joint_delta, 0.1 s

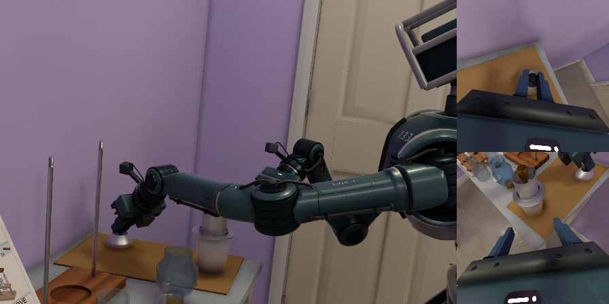R joints 30 5 -37 123 -148 90 2, 424 57 121, 43 63 -65, 83 -56 0, 80. L joints 74 22 -76 53 -105 43 -2, 728 118 50, 59 -36 -72, -52 -85 0, 16. Torso joints 262. Base. Camera 176 1342 515, 24 -95 -19, -96 -26 10

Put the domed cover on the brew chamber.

L512540493585473523563493 B500500500
